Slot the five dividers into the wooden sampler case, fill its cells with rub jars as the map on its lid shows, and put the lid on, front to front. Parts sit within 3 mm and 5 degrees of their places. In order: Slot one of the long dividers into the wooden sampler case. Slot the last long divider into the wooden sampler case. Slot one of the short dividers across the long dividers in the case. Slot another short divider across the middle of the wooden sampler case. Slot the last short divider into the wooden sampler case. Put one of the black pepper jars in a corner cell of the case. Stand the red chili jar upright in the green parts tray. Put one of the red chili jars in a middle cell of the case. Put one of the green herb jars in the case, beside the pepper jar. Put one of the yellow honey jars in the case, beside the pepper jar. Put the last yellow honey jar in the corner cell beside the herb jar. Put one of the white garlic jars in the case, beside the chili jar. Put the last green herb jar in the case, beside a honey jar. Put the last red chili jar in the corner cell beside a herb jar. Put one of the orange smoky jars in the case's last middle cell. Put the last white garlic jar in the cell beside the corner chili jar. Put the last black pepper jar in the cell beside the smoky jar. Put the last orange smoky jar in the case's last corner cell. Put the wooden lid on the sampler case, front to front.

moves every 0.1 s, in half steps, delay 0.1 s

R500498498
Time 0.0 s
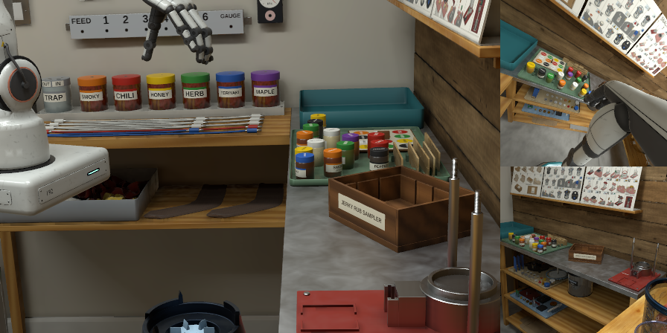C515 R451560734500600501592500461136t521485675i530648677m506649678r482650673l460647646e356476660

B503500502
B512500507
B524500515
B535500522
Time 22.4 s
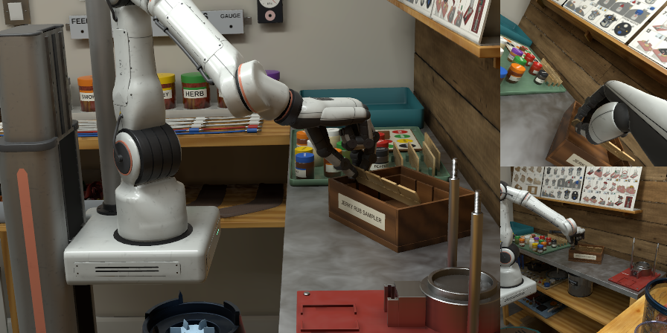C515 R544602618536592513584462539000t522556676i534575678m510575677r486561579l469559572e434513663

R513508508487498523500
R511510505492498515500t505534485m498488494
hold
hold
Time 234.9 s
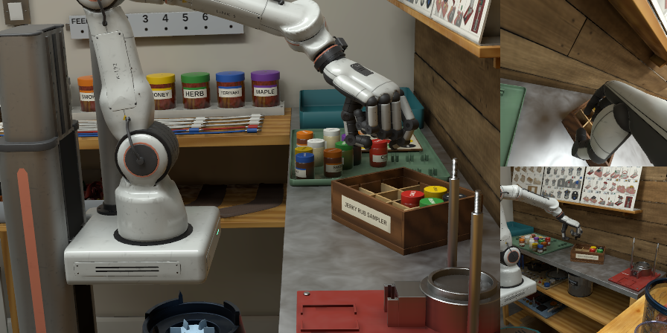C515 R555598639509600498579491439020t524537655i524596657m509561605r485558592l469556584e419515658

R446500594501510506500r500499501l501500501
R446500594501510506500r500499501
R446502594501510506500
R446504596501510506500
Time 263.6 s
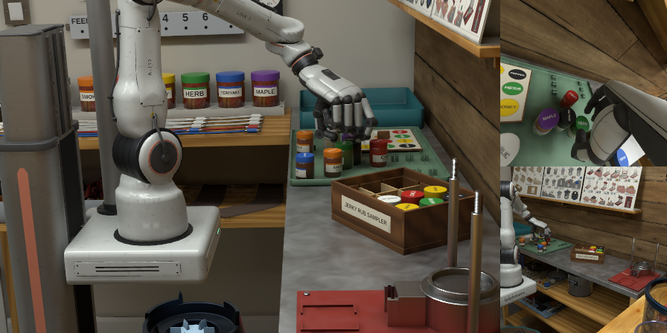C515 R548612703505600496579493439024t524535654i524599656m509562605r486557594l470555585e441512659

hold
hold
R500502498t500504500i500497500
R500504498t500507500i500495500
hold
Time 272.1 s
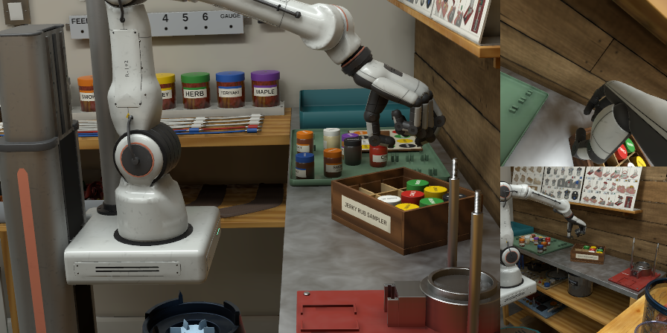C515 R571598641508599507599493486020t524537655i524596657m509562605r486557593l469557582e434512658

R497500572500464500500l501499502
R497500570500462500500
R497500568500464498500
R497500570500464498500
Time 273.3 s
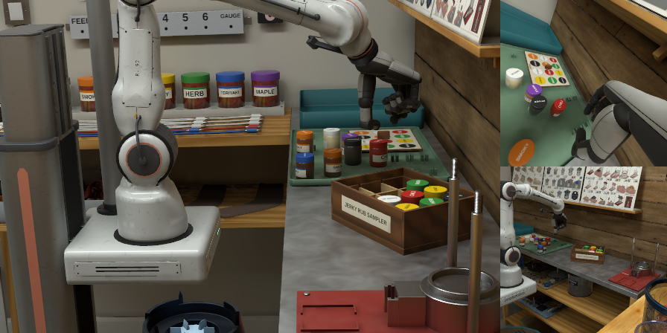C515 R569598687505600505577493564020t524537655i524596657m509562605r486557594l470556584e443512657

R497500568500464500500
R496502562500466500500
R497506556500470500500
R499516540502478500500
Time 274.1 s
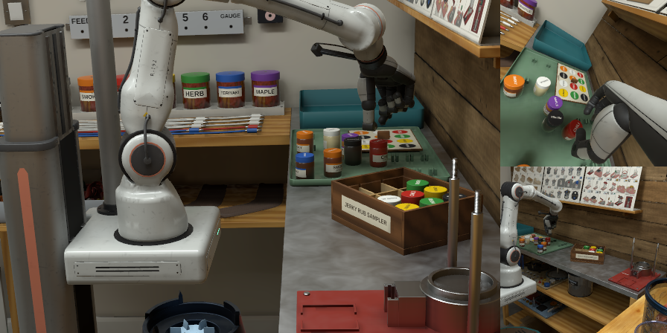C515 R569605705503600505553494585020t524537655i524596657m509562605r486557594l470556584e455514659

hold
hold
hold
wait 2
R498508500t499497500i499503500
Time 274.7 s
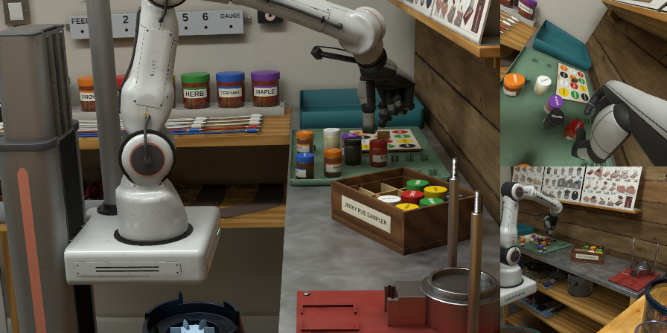C515 R569605705503600505553494585020t524537655i524596657m509562605r486557594l470556584e455514659

R498518500
R496528499
R498530498
R498522500
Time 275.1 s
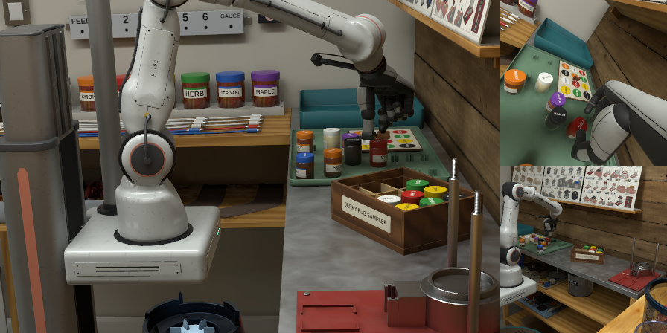C515 R568610705503600505553494585025t523534655i523599657m509562605r486557594l470556584e456514659

R498514498500500498500
hold
R498500498
hold
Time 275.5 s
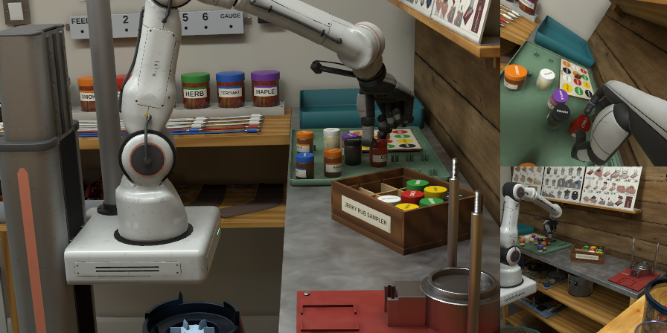C515 R568613705504600505553494585025t523534655i523599657m509562605r486557594l470556584e457514659

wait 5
Rt501508500i501495500
hold
R498500498i501495500
Rt500501498i500496498
Rt500501498m500500498r500501498l500500499
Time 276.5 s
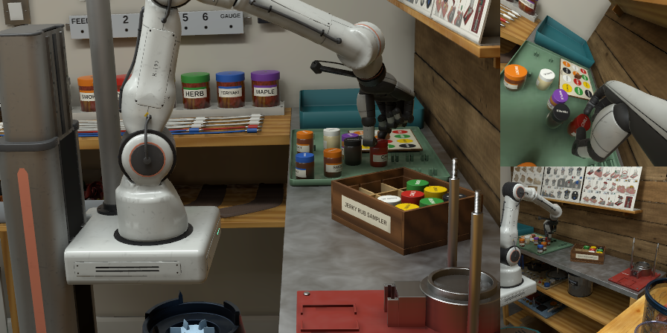C515 R568613705504600505553494585018t524539655i524596657m509562605r486557594l470556584e457514659

Rm500500497r500501497l500500498
Rt500503499m500500496r500501497l500500497
Ri501496499r500500497
R498498500t501505499i501495499m500500497l501501498
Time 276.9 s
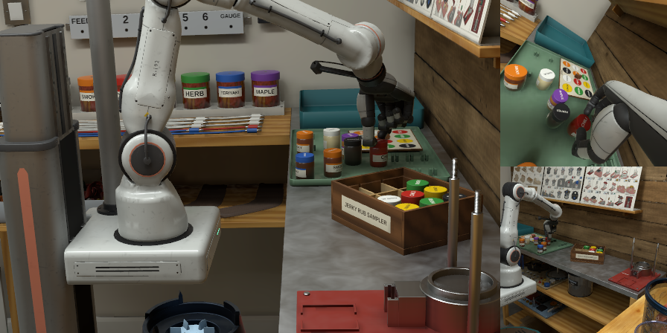C515 R568613705504600505553494585019t524538654i524595656m509562601r486558590l470556582e457514659

R498496500r500500498l501501498
R498494498t501506498i501494498m500500498
R498492498t501507498i501493498r499501498
R498484498t500508497i501492497m500500498l500500499
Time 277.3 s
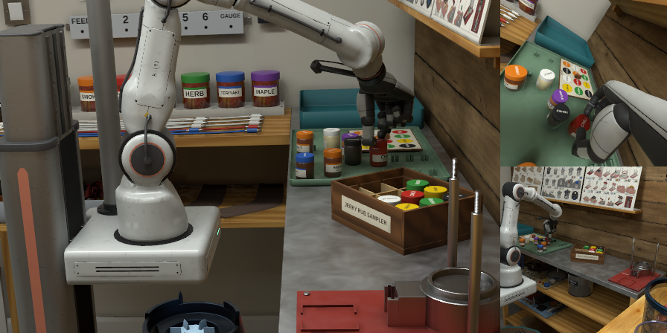C515 R568613705504600505553494585018t524539655i524595656m509562599r486558588l470557580e457514659

R498474500r500501498
R498452500t500509497i501491497l500500498
R498434498
R497420490t501511496i502490496m500501499r500500499
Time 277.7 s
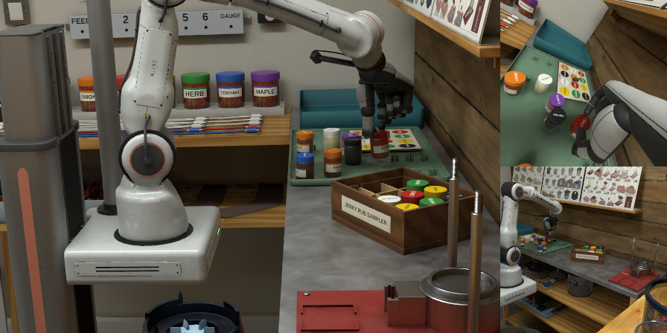C515 R568603705504600505553493585018t524539655i524594657m509562597r486559586l469557578e453513659

R497420475
R499442445502500502500t501512496i502488496m500501498r499500499l501501499
R499466415
R497486399502500502500t501513496i502487495m500500498r500501498
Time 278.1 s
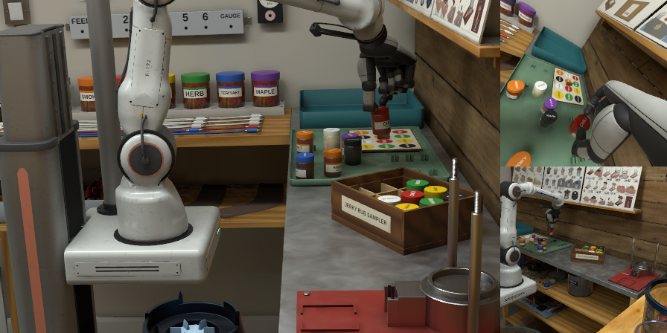C515 R568591694504600506553493585019t524539655i524594657m509563596r486559585l470558577e450513657

R495496393502500502500t500514495i502487494l500500499
R495500395502500502500
R495502393502502502500t501515494i503485493m500500499l500500499
R495500393501502504500
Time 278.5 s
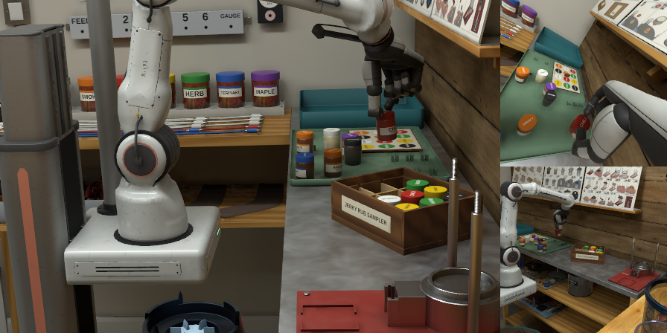C515 R567590672504600508553491584018t524539655i524594657m509563594r486559584l469558576e451513655

R495500393t501516494i503484493m500500498r499501498l501501499
R495500393500500502500
R495502393502500502500t501517493i502483492
R497502395
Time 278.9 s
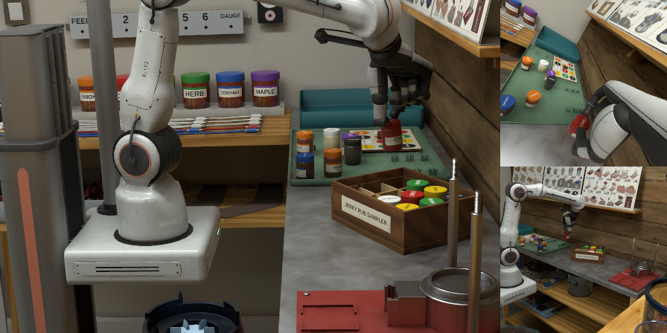C515 R567590649503599511554489584018t524539655i524594657m509563592r485560583l470559575e456514650

R497502399t501519492i503482491m500501499r500500499l500500499
R495500409500500502500
R496502423
R498502439500500502500t502520491i504480490m500500499r500501498l500500499
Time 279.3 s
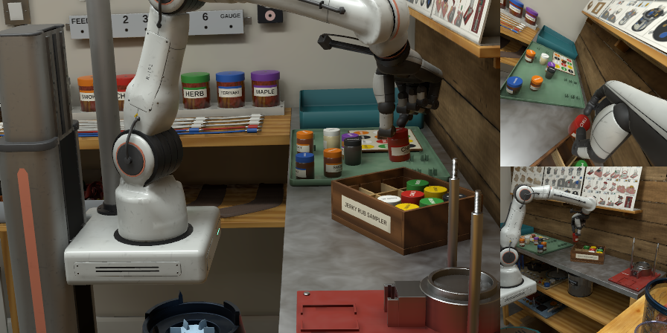C515 R566590629503599511554489584019t524539655i524594657m509564592r486560582l469559574e462517643

R498502453
R498506471500500502500t502522491i504479490m500500498l500501499
R498508486
R497504496
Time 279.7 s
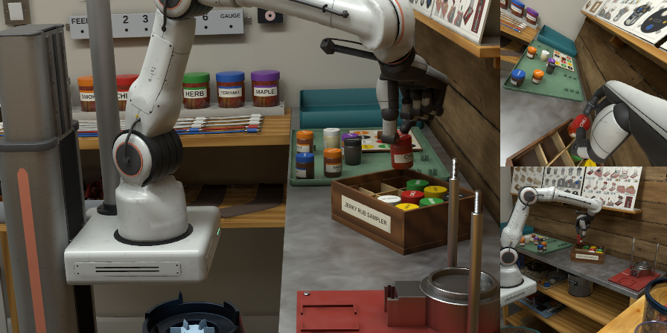C515 R566592622502599512554489583019t525539655i524594657m509564590r486561580l468559573e465518640

hold
R498498500
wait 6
R498498502
hold
hold
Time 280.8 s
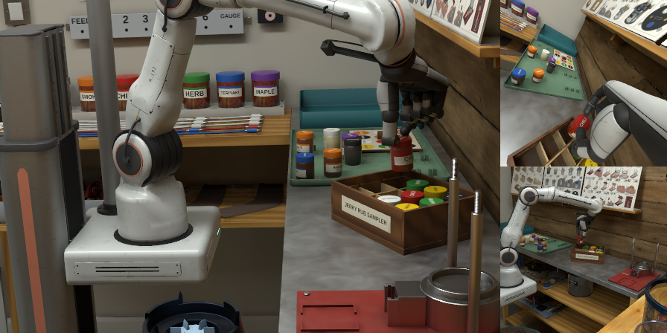C515 R566592622501599512554489584019t525539655i524594657m509564590r486561580l468559573e465518640

hold
R498506502502502502500
R498516500505502505500
R500530500507500505500
R500540500505500505500
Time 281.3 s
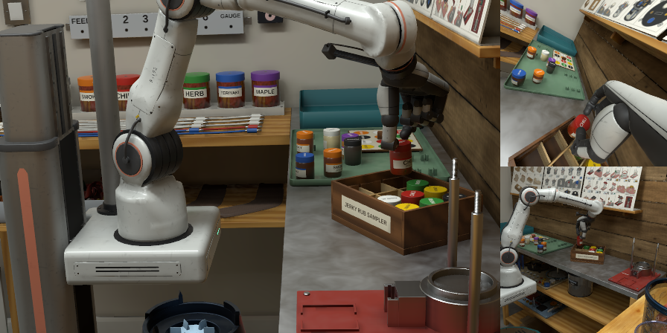C515 R566595622499599515555488583019t525539655i524594657m509564590r486561580l468559573e467519638

R498550502503500504500
R498550500
R500546500
R498534500
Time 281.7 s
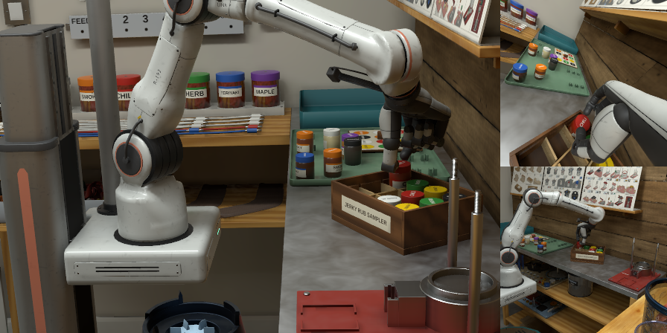C515 R566605622496599517555488583019t525539655i524594657m509564590r486561580l468559573e470521637

R498524502
R498514500
R498504500
hold
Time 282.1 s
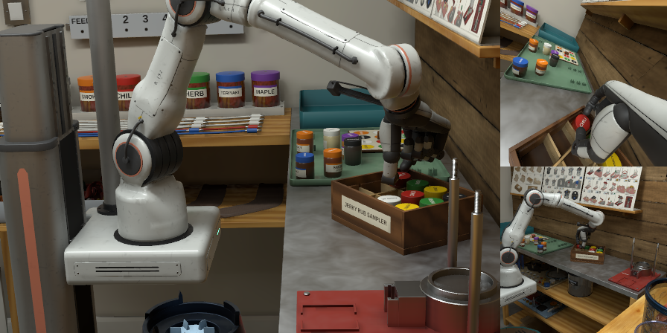C515 R566610622497599517555488583019t525539655i524594657m509564590r486561580l468559573e471521636

hold
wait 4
Rt500511496i502489495
Rt500499500i500499500
Ri500501500
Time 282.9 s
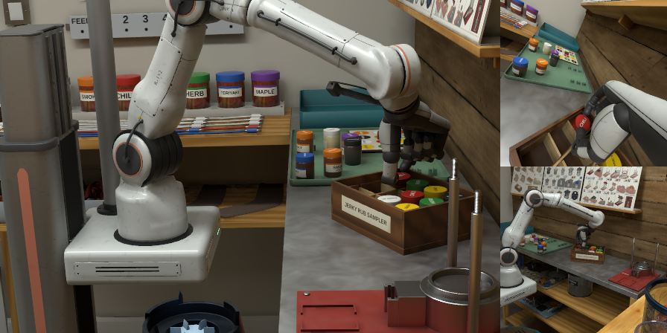C515 R566610622497599517555488583019t525539655i525594657m509564590r486561580l468559573e471521636

Rt500498500i500502500
hold
hold
R498492502i499502500
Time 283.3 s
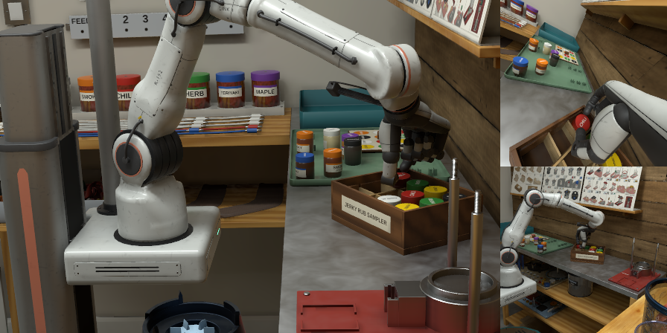C515 R566610622497599516555488583021t524537655i525595657m509564590r486561580l468559573e471521636

R498482502i499502501
R497464506500502500500
R494444513498508500500i500501500m500499506r500498505l500499502
R487446527498518500500i500499499m500499508r500499506l501496505
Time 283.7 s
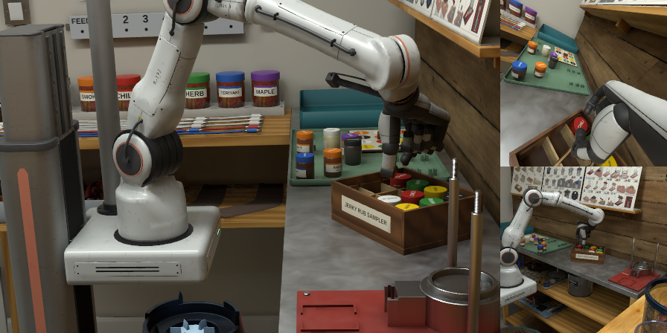C515 R566605623497599516556488582023t524537655i524597658m509564590r486561580l468559573e470520637

R481466542498528500500m500500508r500499504l502496506
R478488550498536502500t499501499m500500509r500496506l501498507
R475496553496538501500m500499507r500497506l501500505
R475498555496538499500m500499506l500501504
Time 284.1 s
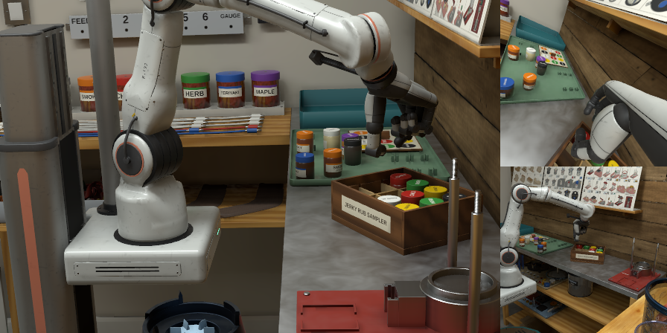C515 R561599633500599514576491565021t524537655i524596657m509562602r486556589l469556581e453514649

R475498555496538499500r500500503l501500503
R475498553496540499500r500501502
R477500554496538499500r500501502
R477500554496538499500
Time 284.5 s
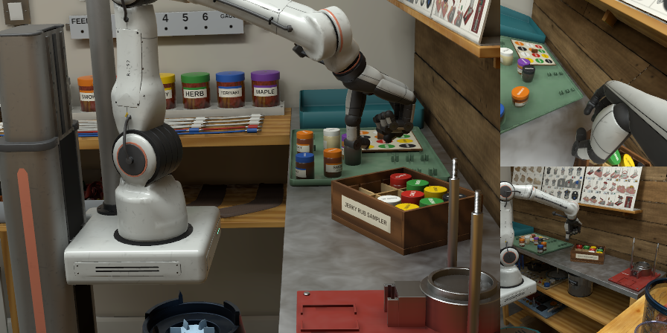C515 R557599645503599511591493540020t524538654i524596657m509562605r486557593l470556584e435512659

R477498554496538499500
R477498552496536499500
R480498546496532499500
R481500540496528499500
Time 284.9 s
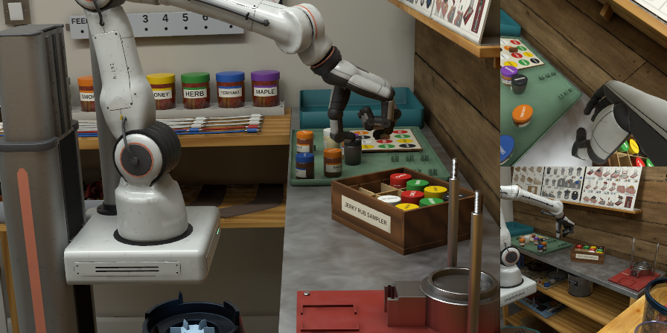C515 R553599655505600508598494516020t524538654i524596657m509562605r486557593l470556584e421514662

R483500538498528502500
R485498538498528502500
R485498536498526500500
R485498538498526500500
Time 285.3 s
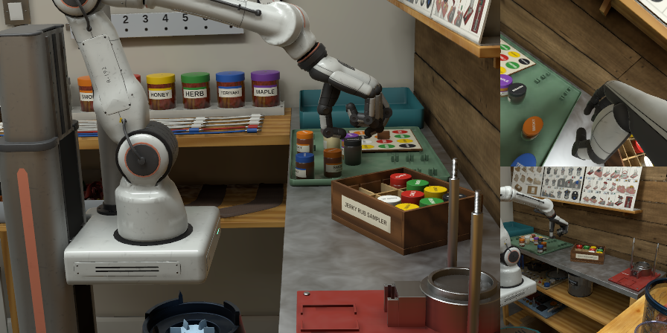C515 R549599664506600505600494493020t524538654i524596657m509562605r486557593l470556584e410517657

R485500536498526502500
R485500538498528502500
R484500544498532502500
R482498548496536501500
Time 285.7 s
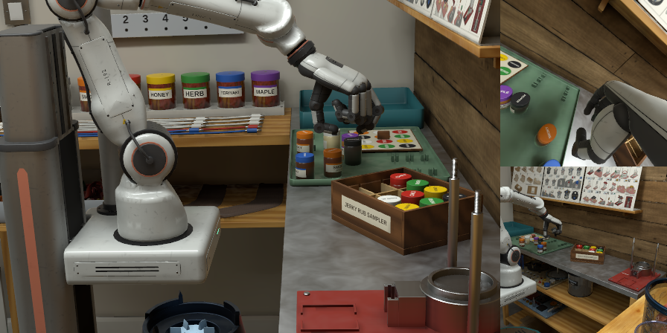C515 R546599672507600502597494475020t524538654i524596657m509562605r486557593l470556584e409518652

R482498550496538503500
R482502550498536504500
R484506546498532504500
R487510539498528504500
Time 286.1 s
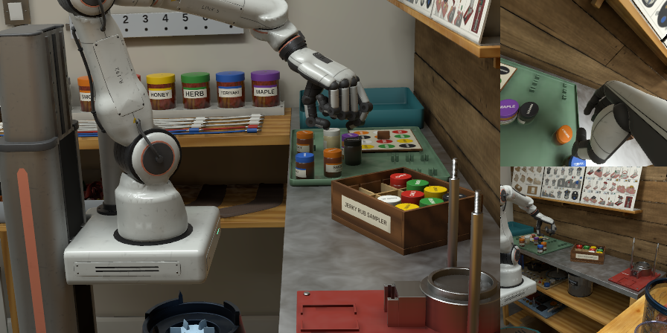C515 R541599684507600498585493447020t524538654i524596657m509562605r486557593l470556584e419515646

R491522527499520504500
R492532515499512504500
R495530505
R498520500
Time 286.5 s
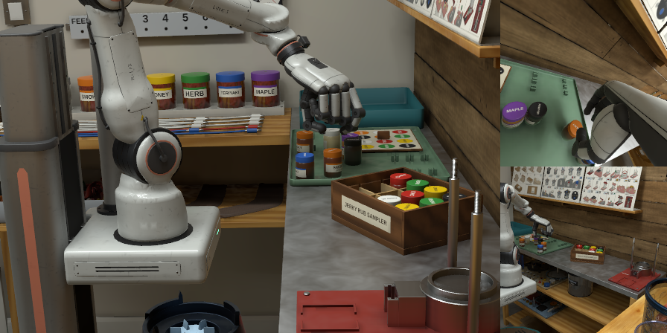C515 R540604688505600496579493439020t524538654i524596657m509562605r486557593l470556584e426514648

hold
hold
hold
hold
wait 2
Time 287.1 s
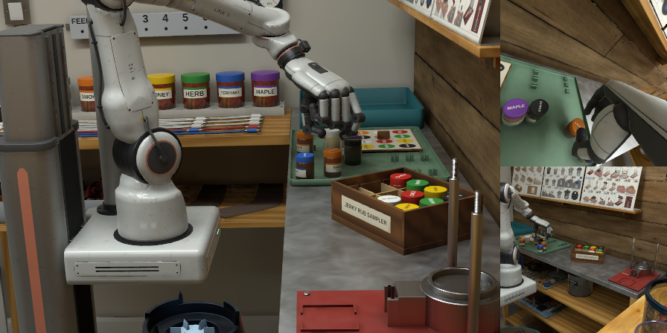C515 R540605688505600496579494439020t524538654i524596657m509562605r486557593l470556584e427514649

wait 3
R500500498
hold
hold
R500502498t500499500
R501508496500502500500t500497500i500503500
R501516496
R501524496
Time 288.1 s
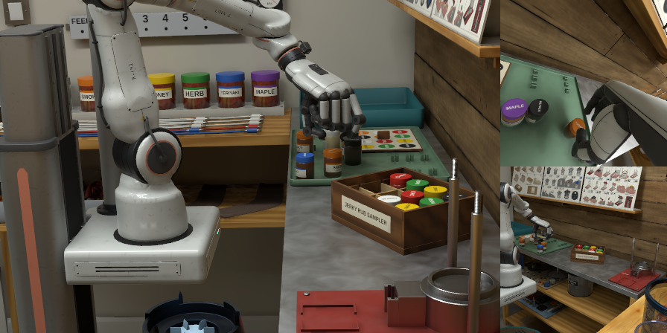C515 R540607688505600496579494438023t524535654i524598657m509562605r486557593l470556584e427513649

R500528498t500499500
R500522498
R500512498
R500504498
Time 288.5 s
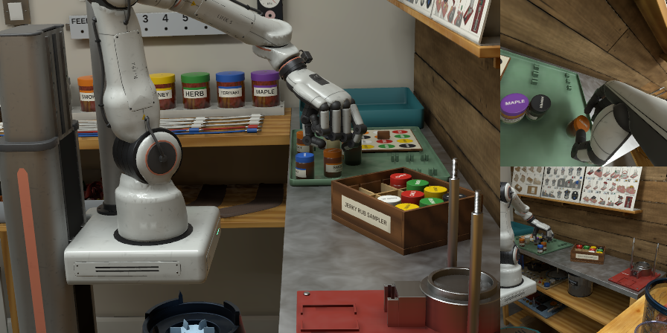C515 R540612687504600496578494438025t524534654i524599657m509562605r486557593l470556584e429513650

hold
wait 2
R500500500t501506500i501495500
hold
Ri500495500
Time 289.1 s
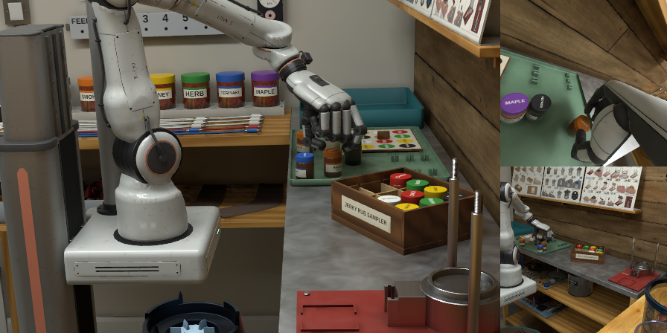C515 R540613687505600496578494438021t524537654i524597657m509562605r486557593l470556584e429513650

R498500498t499498500i500495500
Rt500504498i501493497m500500499r500500499l500500499
Rt501513495i503486493m500500495r500500496l501500496
Rt502521492i503481490
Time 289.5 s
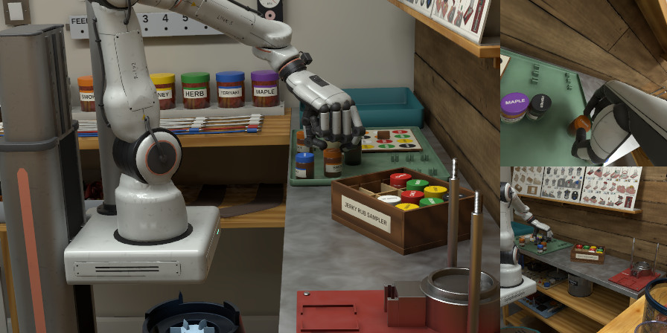C515 R540613687505600496579494438019t524537655i525593657m509562604r486557593l470556584e429513650

Rm500500495r500500496l501501496
R500498498t502523492i503480491m500500496r500500496l501501496
Rm500500496r500501496
R500496498m500500496r500501496l500501497
